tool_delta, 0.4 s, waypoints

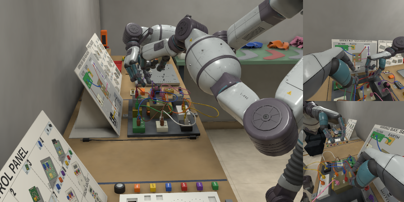R -28 432 1459, 49 83 -28, -53 3 -85, 12, tips 21 36 153, 23 81 155, 9 55 92. L 7 334 1318, -4 77 64, 100 1 5, 11, tips 22 -36 153, 24 -80 155, 9 -54 93. Base. Camera 582, 0 34 94, 100 0 0

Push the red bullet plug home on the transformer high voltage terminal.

R502500521498500502501t500500500i500500500m500500500 L500500500500500500501t500501500i500500500m500500499 B500500500
